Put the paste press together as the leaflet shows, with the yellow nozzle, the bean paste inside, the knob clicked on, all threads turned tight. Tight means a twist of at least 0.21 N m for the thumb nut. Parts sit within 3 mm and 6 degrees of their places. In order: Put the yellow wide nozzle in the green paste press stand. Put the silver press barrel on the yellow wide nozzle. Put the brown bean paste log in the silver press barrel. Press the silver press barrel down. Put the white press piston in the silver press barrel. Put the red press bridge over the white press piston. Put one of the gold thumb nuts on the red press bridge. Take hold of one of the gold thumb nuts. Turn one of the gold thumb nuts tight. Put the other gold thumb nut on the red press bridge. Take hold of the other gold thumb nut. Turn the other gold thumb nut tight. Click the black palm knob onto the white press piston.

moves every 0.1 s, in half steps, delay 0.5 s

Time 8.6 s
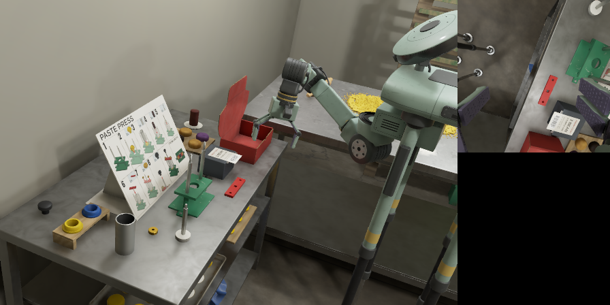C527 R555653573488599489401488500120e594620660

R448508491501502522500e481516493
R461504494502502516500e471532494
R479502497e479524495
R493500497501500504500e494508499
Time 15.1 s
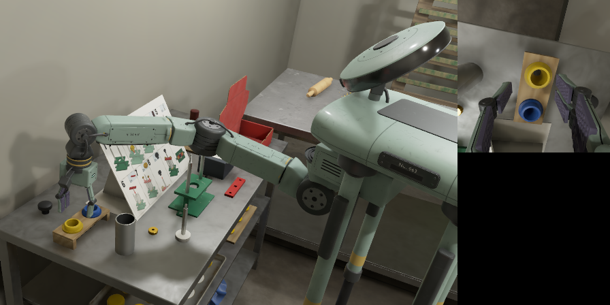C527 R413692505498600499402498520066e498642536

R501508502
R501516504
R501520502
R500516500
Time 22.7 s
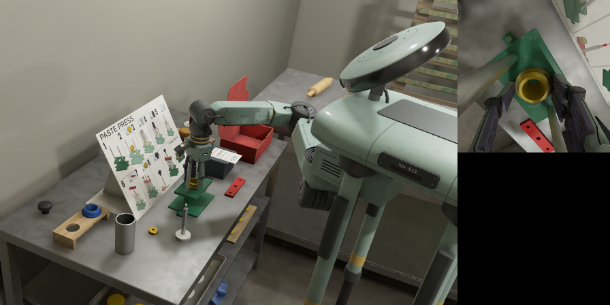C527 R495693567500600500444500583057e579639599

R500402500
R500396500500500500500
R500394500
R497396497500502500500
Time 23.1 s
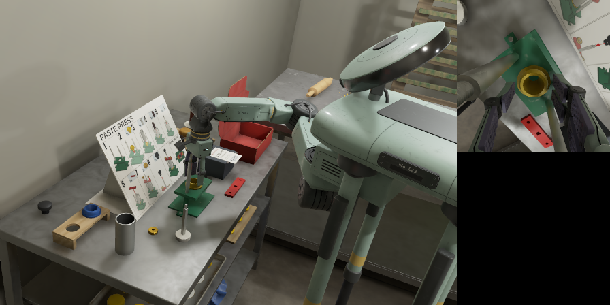C527 R495685567500600500444500583057e579635598

R484414474500510506500
R468442451500518515500
R460476437503524522500
R457508434504524526524e486490494
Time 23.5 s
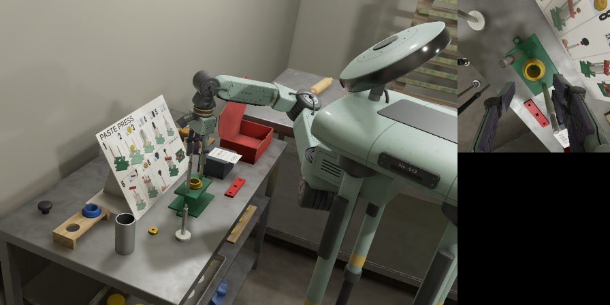C527 R495663567499600500444500583057e578624595

R457524436504524526500e475518506
R460528439502524527500e469526507
R460530439499524525500e468522505
R460528439496526522500e455526503
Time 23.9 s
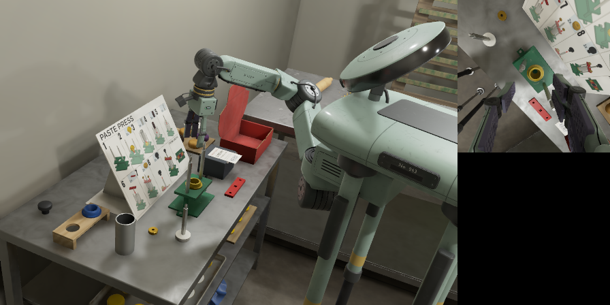C527 R490650558490599501455494589057e575616591

R459530435491528519500e449520497
R459532433488526516500e451506490
R461532433486526508500e447498483
R460532431482526503500e437504479
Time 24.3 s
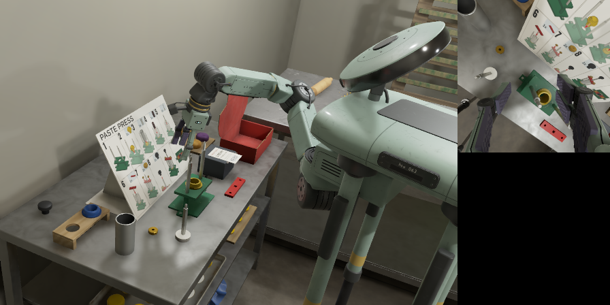C527 R481655545472596507474485595077e569619592

R456532430482528501500e418530479
R455534428485530500500e414528472
R451538421490532503500e411506454
R450540419497530505500
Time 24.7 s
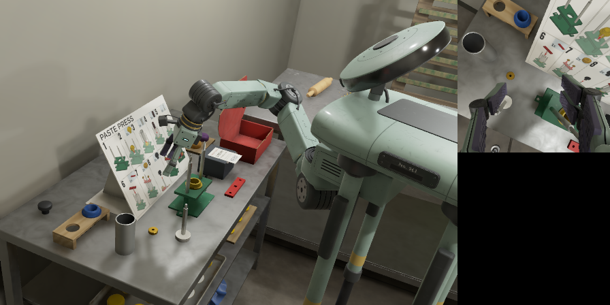C527 R472662531463593507495491599081e557621590

R453542420502528508500e415490434
R458542431504524507500e416520438
R469538453504518507500e436532455
R481532472504512505500
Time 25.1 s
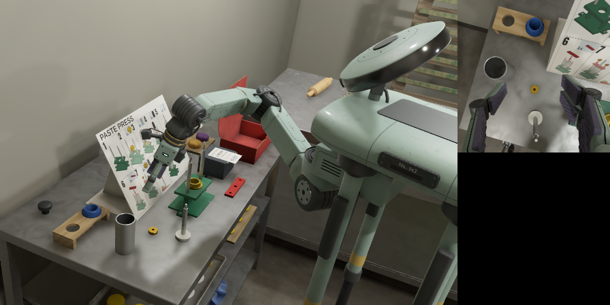C527 R462670515464593505517501599081e539624583

R492518488
hold
hold
hold
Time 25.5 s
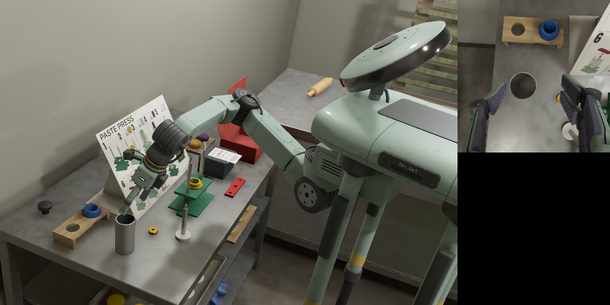C527 R453678500462591514534500594081e522627570

R499508498
R498520494
R499534496
R499540498
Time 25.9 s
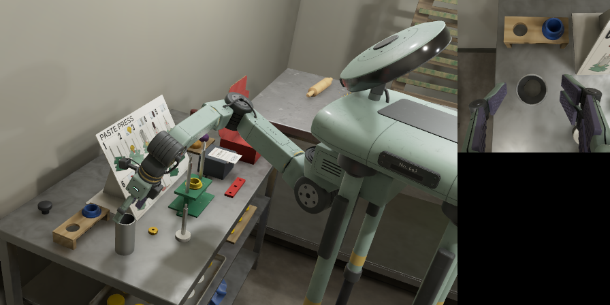C527 R452681499461591516537500593081e520627568

R500534500
R500524500
R500514500
R500508500
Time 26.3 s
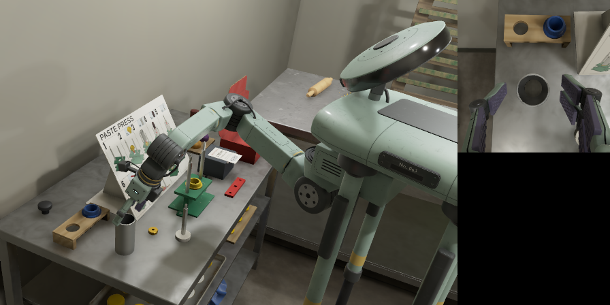C527 R452685498461591516536500593081e519629568

hold
hold
hold
R500500500500500500463
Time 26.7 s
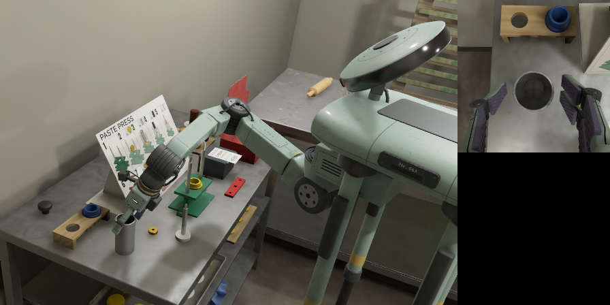C527 R452690498461591516536500593081e518632568

hold
hold
hold
hold
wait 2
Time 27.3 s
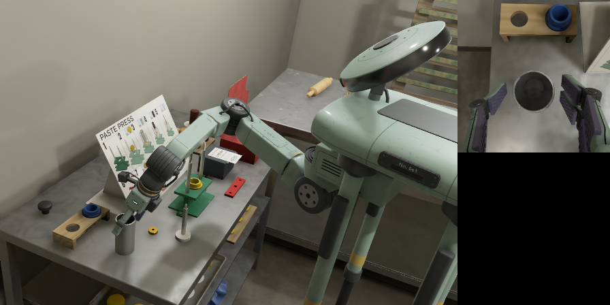C527 R452691498461591516536500593079e518632568

hold
hold
hold
hold
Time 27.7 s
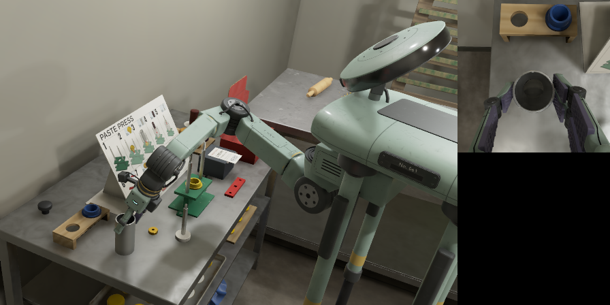C527 R452691498461591516536500593055e518632568

hold
R502484506500502500500
R505466515500504500500
R512454540500510500500
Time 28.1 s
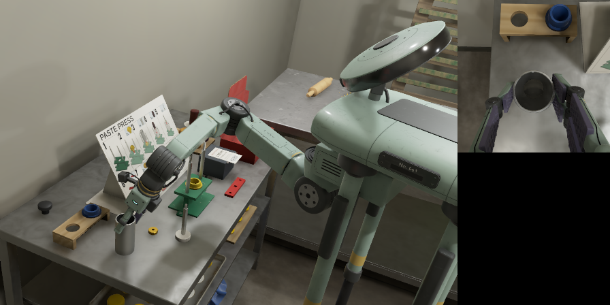C527 R452691498461591516536500593054e518632568

R521450569500516500500
R527452590500522500500
R530456598500524500500
R528460598500526500500
R528460598502530499500
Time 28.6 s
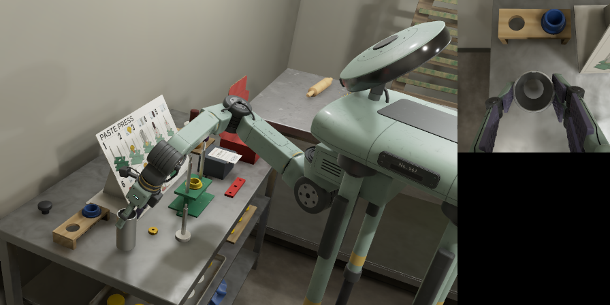C527 R453685502461591517540500592054e521629570

R530462598502532499500
R530460599502532499500
R530460599499532498500e558490524
R528460598500532500500e554492521
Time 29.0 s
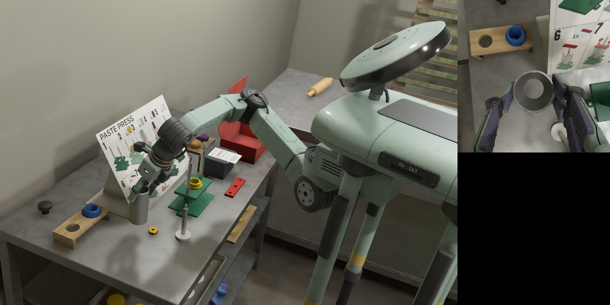C527 R459675522464591523555501584054e535624580

R530460599502532499500
R535460600502534499500
R541458594500532500500
R550462581502530499500
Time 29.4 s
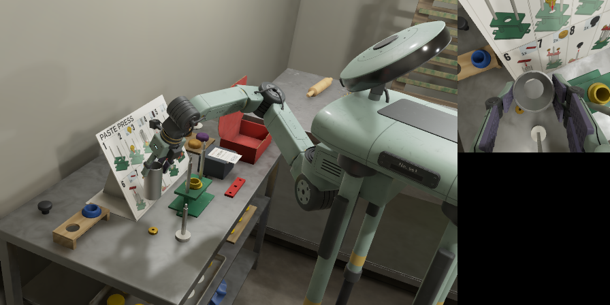C527 R466667544471591530573500568054e549621586

R570466552502528499500
R584480514499526498500
R583508485499524498500e545496505
R568536469501520498500e527506506
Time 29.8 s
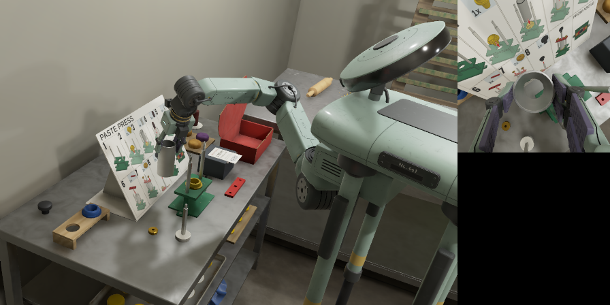C527 R473658564479591536587500549054e561618590

R542548473501514498500
R519542486499510498500
R505526494
hold
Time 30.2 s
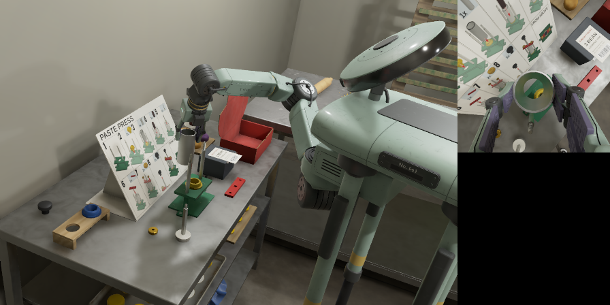C527 R490655570487591540595500531054e574616591

hold
hold
hold
R499510498
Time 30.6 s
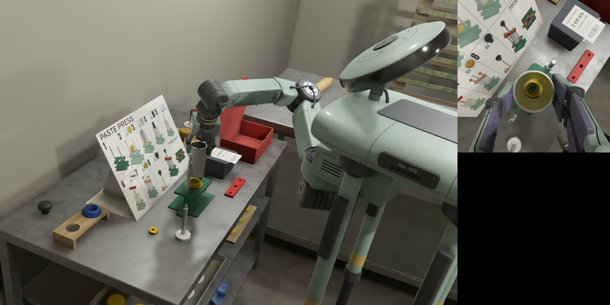C527 R495663566491591541597499523054e575617592

R499520498
R498528501
R500530500
R500526500
R500520500
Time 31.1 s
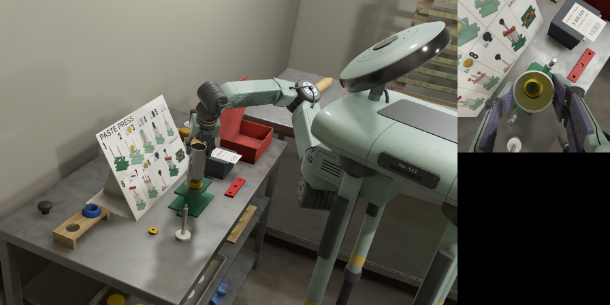C527 R495664566491591541597499523054e575618592

R500512500
R500508500500500500510
hold
hold
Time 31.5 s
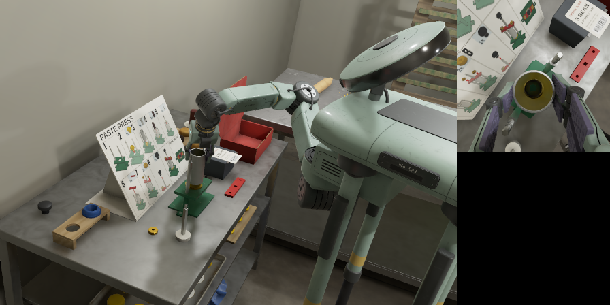C527 R495670566491591541597499523054e575620593

hold
hold
hold
R500484500
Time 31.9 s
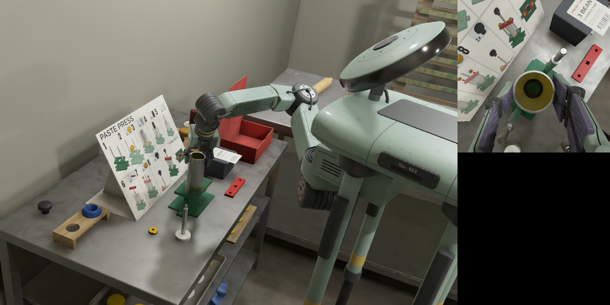C527 R495672566491591541597499523061e574621593

R500466500
R500442500
R498426501
R484420501494498508500
R469420501486498517500e502498499
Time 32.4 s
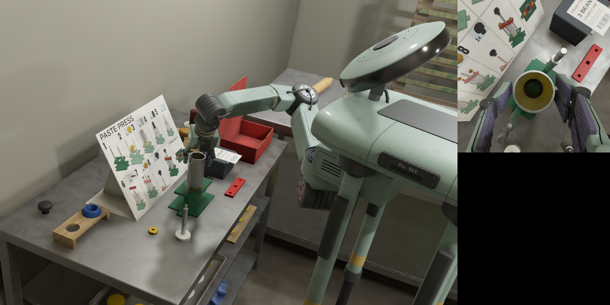C527 R495671566491591541597499523064e575620593

R459434504481498520500
R452444506482498522500
R449452505482498524500
R451456504484498524500
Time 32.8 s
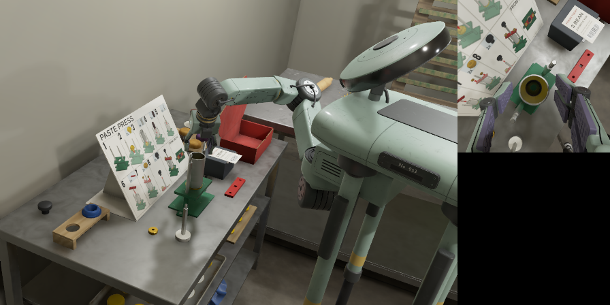C527 R494656566488591539597502524064e576615591

R461464503487498519500
R471472502491498511500
R484484501
R494496502501500502500
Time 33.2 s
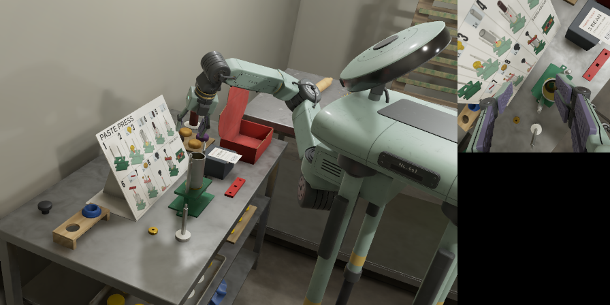C527 R484643567473593526595521524064e575617592

hold
hold
R500500500
B501499500
